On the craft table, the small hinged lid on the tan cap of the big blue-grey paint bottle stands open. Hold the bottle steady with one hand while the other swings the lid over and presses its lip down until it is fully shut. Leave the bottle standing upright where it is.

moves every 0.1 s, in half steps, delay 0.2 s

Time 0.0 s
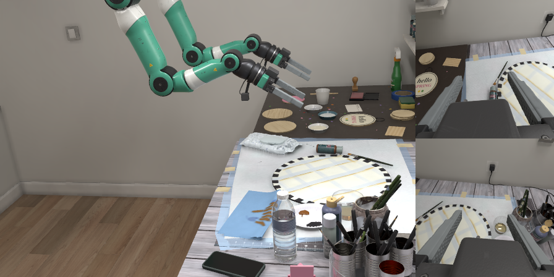C521 R560619625582554480477500403080e451599651 L583625722582554480477500403080e473600748

hold
B501498500
B502492499
B504484499
B507475498
B509467497
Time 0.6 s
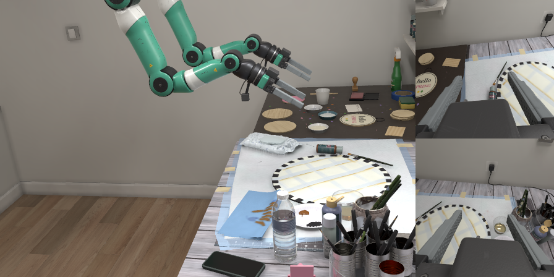C521 R560619623582554480477500403080e451599650 L583625720582554480476500403080e474600747

B511459496
B513453496
B515447496
B516441496
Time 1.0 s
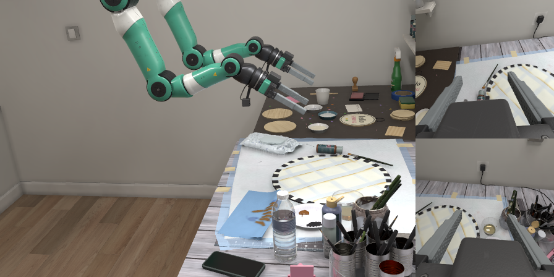C521 R559619607582554479476500403080e451599636 L583625703582554480475500403080e474600733

B517437495
B517433494
B518431494
B519429494
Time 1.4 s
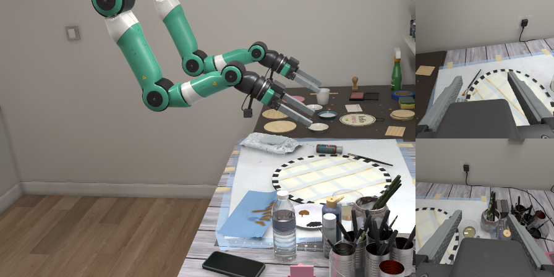C521 R559619583582554479475500403080e451599611 L584625680582554479474500403080e475600708

B520429494
B519429494
B518431494
B518434495
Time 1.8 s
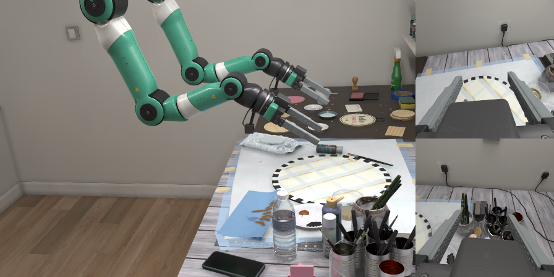C521 R557619547581554477473500404080e450599581 L584625642581554477473500404080e476600677

B517437495
B516441495
B514446495
B513453496
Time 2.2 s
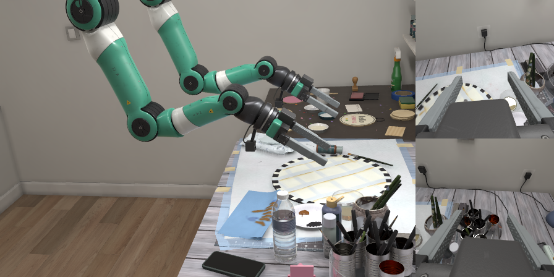C521 R555619516581554476471500404080e449599552 L584625612581554476471500404080e476600648

B509459497
B505466498
B502474498
B501482498
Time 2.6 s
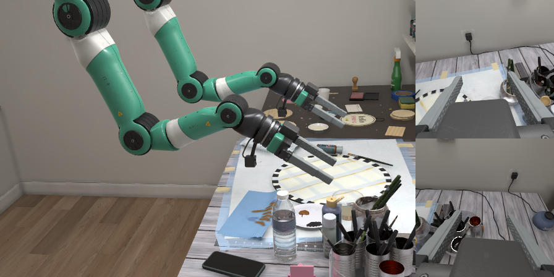C521 R553619495581554475470500405080e447599531 L583625591581554475470500405080e476600626

B500491499
hold
hold
hold
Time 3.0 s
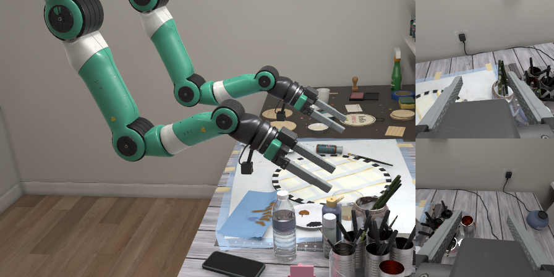C521 R551619489580554475470500405080e445599522 L581625584581554475470500405080e474600618

hold
R503502503 L499502499500500500490
R513506515499494501500 L496510493501506501500
R525512531497486505460 L491522484504512504500
R542520554495474510460 L483536475507520507500
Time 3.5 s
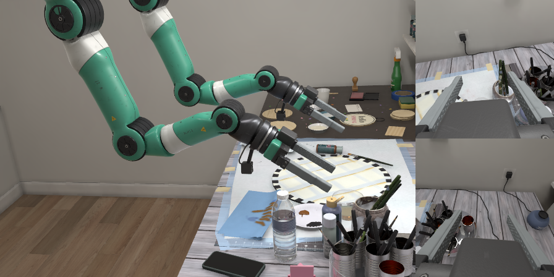C521 R551619489580554475470500405080e445599523 L581625584581554475470500405080e474600618

R555526571494466511460 L478546466506526510500
R561530587492460512460 L471554459508532512500
R562528597492458512460 L469556456508534512500
R559526603494456511464 L466554455506536510500
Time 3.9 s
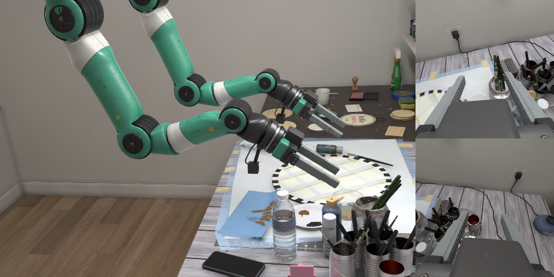C521 R557622496581556482480497402050e449598522 L579630581577557470462502408070e474600618

R556524605494456511500 L463552455505538509500
R550522608494454508500 L462548457502538509500
R547520611494454508500 L460546455501538507500
R541516613494454508500 L459542456500538506500
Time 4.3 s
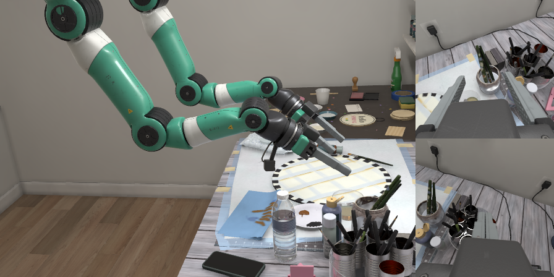C521 R566626511579561498503492400000e458594523 L575638574567562459446503416070e475599618

R537514614493456507500 L459538456497538503500
R529510608494458505500 L461532459496534501500
R521506596496464504500 L465526464496530498500
R515504577497470503500 L472520471496524498500
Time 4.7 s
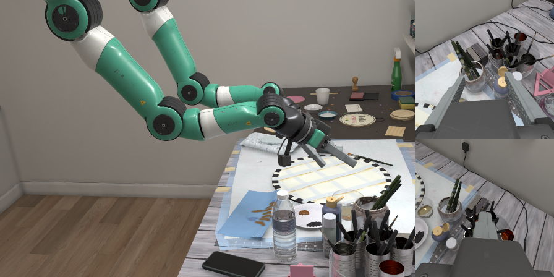C521 R573629528575564514527489404000e466589525 L568646567555565447430501429070e477599618

R510502560499478501500 L479514479497518500500
R506502537499486501500 L487508488497512500500
R504500520
R501500507
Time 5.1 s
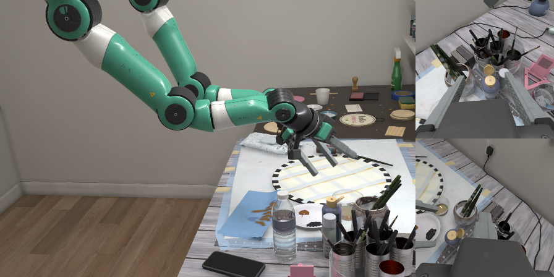C521 R576630541571566525544487411000e472584528 L564649562547563438420501440070e477599618

hold
hold
hold
R500504500 L500504500
R500516500e500516500 L500516500e500516500
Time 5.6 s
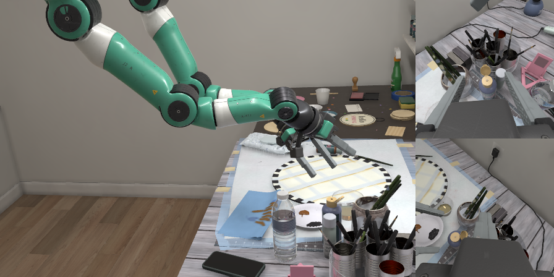C521 R577630544570566527546487412000e473583529 L563650561545563437419500442070e478599618

R500532500e500534500 L500532500e500534500
R500552500e500550500 L500552500e500550500
R500568500e501556499 L500566500e501556499
R500570500e501558499 L500570500e503558500
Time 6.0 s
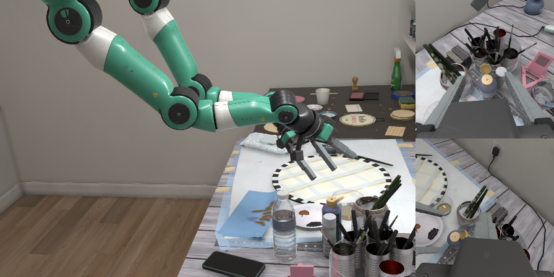C521 R577632544570566527546487412000e473585529 L563652561546563437419500442070e478600618

R500566500e500558500 L500566500e501558499
R500560500e500558500 L500562500e500558500
R500558500e500558500 L500558500e500558500
R500556500e500558500 L500556500e500558500
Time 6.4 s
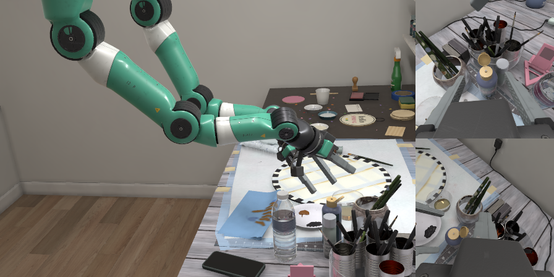C521 R577643544570566527546487412000e473594528 L563663561545563437419500442070e478609618

R500550500e499558499 L500550500e499558501
R500536500e499552499 L500538500e497552500
hold
hold
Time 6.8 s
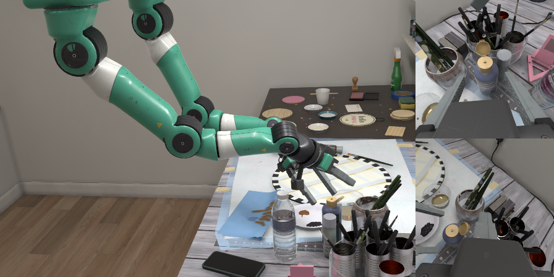C521 R577652544570566527546487412000e473603529 L563672561546563437419500442070e478618618

R500504500
hold
hold
L500500500
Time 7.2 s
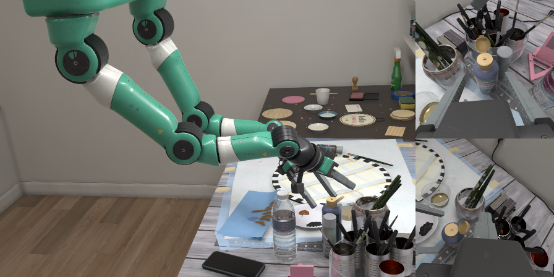C521 R577653544570566527546487412000e473607529 L563673561545563437419500442070e478622618

hold
R500506500 L499508499
R500516500501500501500 L499522499
R499528501503500503500 L502540490
R500540503504502504500 L510552481
R498544504505502503500 L517554471
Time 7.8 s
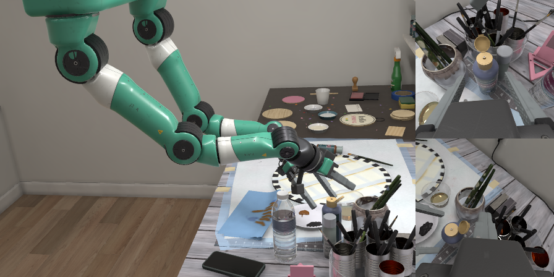C521 R577654544570566527546487412000e473607529 L563674561546562437419500442070e478622618

R498544504 L522546467500500500500
R496540504504502502500 L522536470
R497532503503502503500 L517526477
R497522503 L511518485
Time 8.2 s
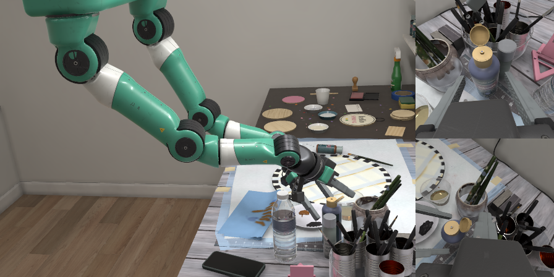C521 R577660545569567528546490412000e475605528 L565682558545562436419500442070e484619615

R499514501
hold
hold
L501500501500500500476
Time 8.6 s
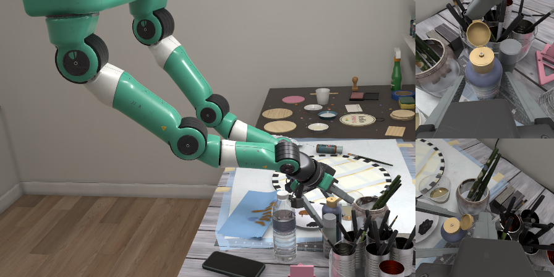C521 R576665545568568528545492411000e476604528 L567685555545562436419500442070e490616612

hold
hold
L500500500
hold
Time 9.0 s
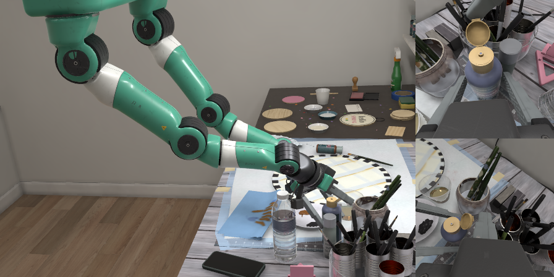C521 R576665545568568528545492411000e476604528 L567686555545562436419500442057e490615612

hold
hold
L500500500500500500490
hold
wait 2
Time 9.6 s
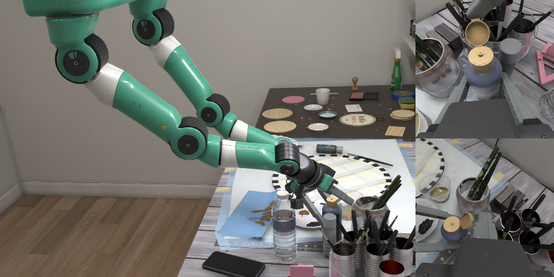C521 R576665545568568528545492411000e476604528 L567686555545562436419500442052e490615612

hold
R492490509499494499500
R487482519496488498500
R478476530492478497500
R475478535489468496500
R469488541486462496500
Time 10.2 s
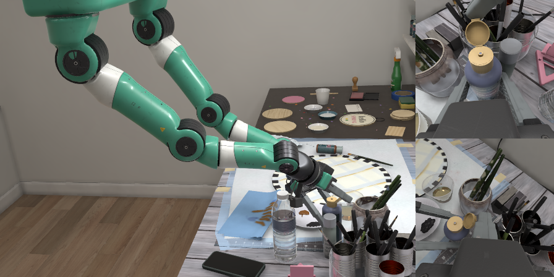C521 R575664547567568530548491413000e475605529 L567686555545562436419500442052e490615612

R466500546486458496500
R467506545488460495500
R471512539488466495500
R478516530492474497500
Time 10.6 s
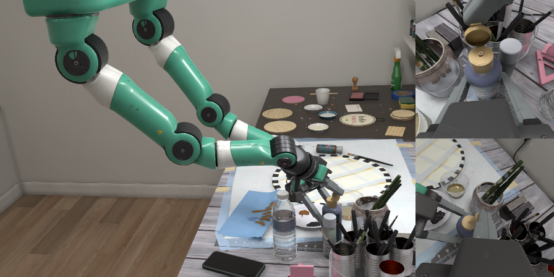C521 R570662553562569538564484425000e472608529 L567686555545562436419500442052e490615612

R485518519495482497500
R491518511
R497514505
R499510501
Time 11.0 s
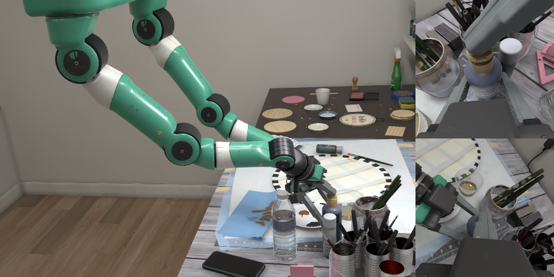C521 R567664557558569543573479435000e472608530 L567686555545563436419500442052e490615612

hold
hold
hold
R500494500 L500500500500500500517
R500480500500502497500
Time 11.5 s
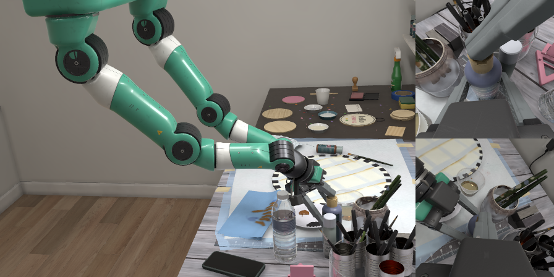C521 R567665558558569544574479436000e472608530 L567686555545563436419500442052e490615612

R501462499501506492500
R501446499502508485500 L499498501
R499440496503510479500 L494492508
R496436493503512476500 L486482518
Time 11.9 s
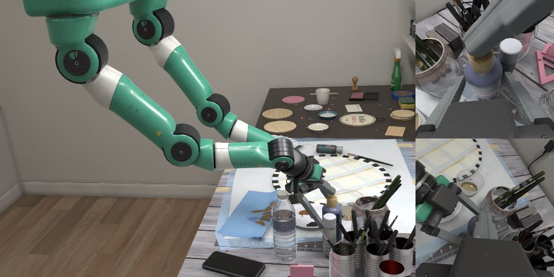C521 R567663558559568543573478436000e471609530 L567686555545563436419500442069e490615612

R489436488504512475500 L475468532
R485438486504512475500 L466452549500498497500
R483444483504512478500 L458436564498492491500
R484450485504510480500 L454426572497486484500
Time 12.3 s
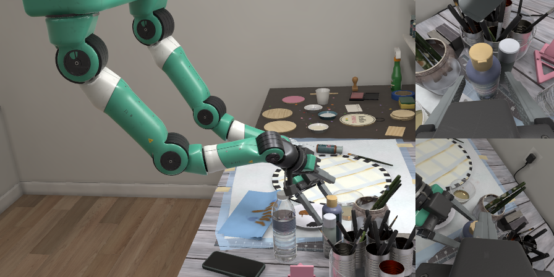C521 R566653557569560540566471431000e463615530 L565683557545562436418500442069e486618614

R488460487504508483500 L458426567494484481500
R491470490502506487500 L464434556494486481500
R495482494 L476454537
L487474519498494491500
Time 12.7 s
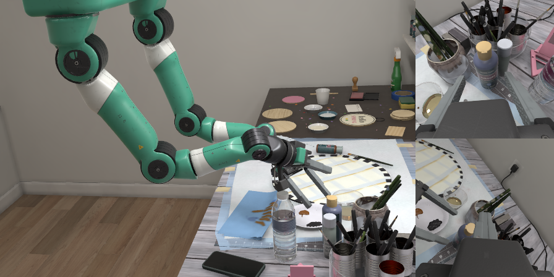C521 R564645554577552537559465427000e456619530 L559673567552559438422504438069e469625621

L495490507
hold
hold
hold
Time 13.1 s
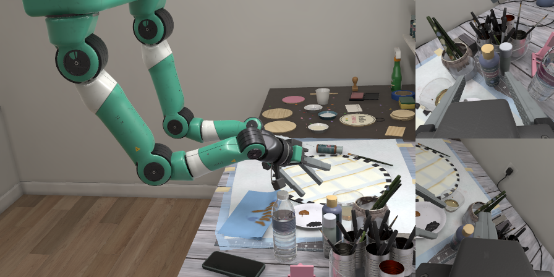C521 R563643553579549536556464426000e454620530 L556668571558555440425507434069e461627623

hold
hold
hold
hold
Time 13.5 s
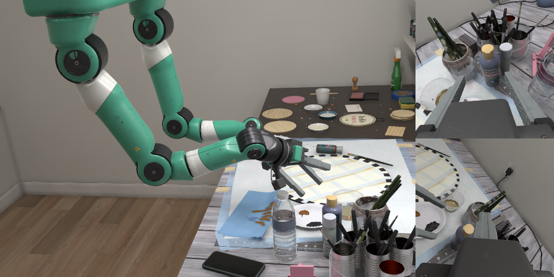C521 R563643553579549536556464426000e454620530 L556667571559554440425508434069e461627623

hold
hold
hold
hold
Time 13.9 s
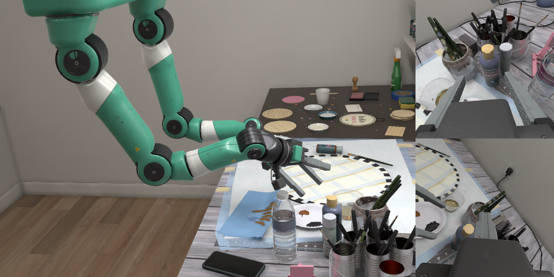C521 R563643553579549536556464426000e454620530 L556667571559554440425508434069e461627623

done
